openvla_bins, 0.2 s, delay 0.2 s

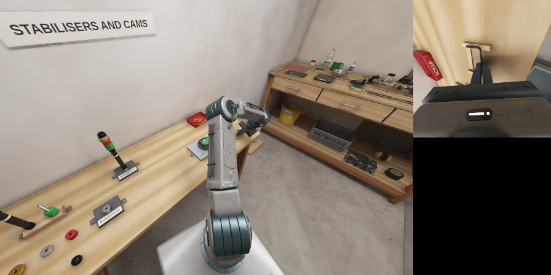R 220 -25 943, -41 41 81, 62 78 -9, 3. Base. Camera 644, 0 -73 -68

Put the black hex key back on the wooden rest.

128 128 128 128 128 128 37 128 128 128
